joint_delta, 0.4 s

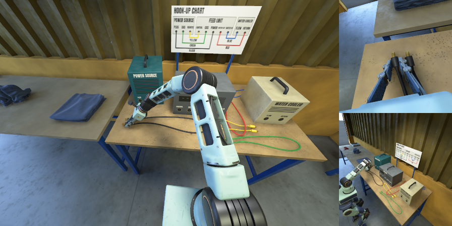R joints -10 60 34 86 25 28 -95, 475 485 24, -11 66 -74, 99 16 -1, 23. Torso joints 346. Base. Camera 0 143 663, 69 7 -72, 10 -100 0

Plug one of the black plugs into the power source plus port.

R498453498522510498535491 B500500500
